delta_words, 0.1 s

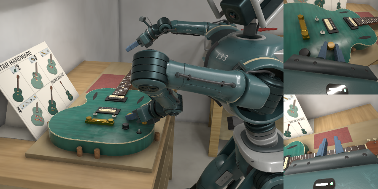R -60 407 1534, -80 57 17, 20 0 98, 23. L -33 531 1043, -65 50 57, 66 0 75, 23. Base. Camera 616, 0 39 92, 100 -1 0

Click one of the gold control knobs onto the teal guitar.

R right 0 L right 1 up 1 tipright 1 close 23 B500500500
